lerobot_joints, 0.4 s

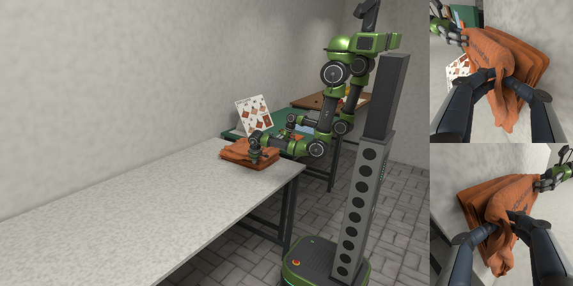R joints 4 -1 92 17 -83 -89, 502 -104 887, 18 83 -53, -4 55 84, 3, tips 0 -9 142, 12 11 145, -12 12 145. L joints 8 -3 94 17 -83 -87, 499 128 888, 25 -81 -54, 0 55 -83, 3, tips 0 10 142, 12 -10 145, -12 -10 145. Torso joints 728. Base. Camera -377 1723 1670, 57 -74 -36, -79 -62 3
{"right_j1.pos": 4.3, "right_j2.pos": -0.5, "right_j3.pos": 92.1, "right_j4.pos": 17.1, "right_j5.pos": -83.1, "right_j6.pos": -88.6, "right_grip.pos": 3, "right_thumb_x.pos": 0.0, "right_thumb_y.pos": -8.7, "right_thumb_z.pos": 142.0, "right_index_x.pos": 11.5, "right_index_y.pos": 11.1, "right_index_z.pos": 145.0, "right_middle_x.pos": -11.5, "right_middle_y.pos": 12.2, "right_middle_z.pos": 145.5, "left_j1.pos": 7.6, "left_j2.pos": -2.5, "left_j3.pos": 94.4, "left_j4.pos": 16.6, "left_j5.pos": -83.0, "left_j6.pos": -87.3, "left_grip.pos": 3, "left_thumb_x.pos": 0.0, "left_thumb_y.pos": 10.3, "left_thumb_z.pos": 142.4, "left_index_x.pos": 11.5, "left_index_y.pos": -10.4, "left_index_z.pos": 145.0, "left_middle_x.pos": -11.5, "left_middle_y.pos": -10.0, "left_middle_z.pos": 144.7, "t1.pos": 727.7, "forward.pos": 0.0, "left.pos": 0.0, "turn_left.pos": 0.0}

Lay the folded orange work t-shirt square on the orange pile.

{"right_j1.pos": 3.6, "right_j2.pos": -0.6, "right_j3.pos": 92.8, "right_j4.pos": 16.3, "right_j5.pos": -83.3, "right_j6.pos": -86.5, "right_grip.pos": 14, "right_thumb_x.pos": 0.0, "right_thumb_y.pos": -19.2, "right_thumb_z.pos": 145.4, "right_index_x.pos": 11.5, "right_index_y.pos": 18.0, "right_index_z.pos": 146.3, "right_middle_x.pos": -11.5, "right_middle_y.pos": 18.2, "right_middle_z.pos": 146.5, "left_j1.pos": 6.7, "left_j2.pos": -2.5, "left_j3.pos": 95.1, "left_j4.pos": 15.9, "left_j5.pos": -83.2, "left_j6.pos": -85.5, "left_grip.pos": 14, "left_thumb_x.pos": 0.0, "left_thumb_y.pos": 19.2, "left_thumb_z.pos": 145.7, "left_index_x.pos": 11.5, "left_index_y.pos": -18.1, "left_index_z.pos": 147.1, "left_middle_x.pos": -11.5, "left_middle_y.pos": -18.4, "left_middle_z.pos": 147.0, "t1.pos": 727.7, "forward.pos": 0.0, "left.pos": 0.1, "turn_left.pos": 0.0}
